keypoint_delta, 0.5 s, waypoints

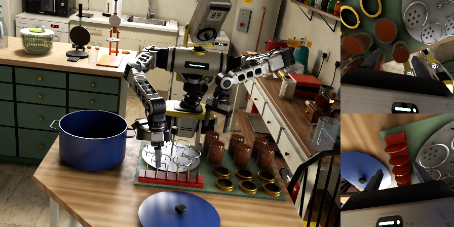R 39 716 1230, 14 98 -11, 0 11 99, 82. L 277 664 1471, -1 100 -2, -81 1 59, 83. Base. Camera 817, 5 39 92, 99 -12 0

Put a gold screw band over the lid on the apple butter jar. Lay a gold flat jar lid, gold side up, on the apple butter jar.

R500500500 L524522321482500435520499527
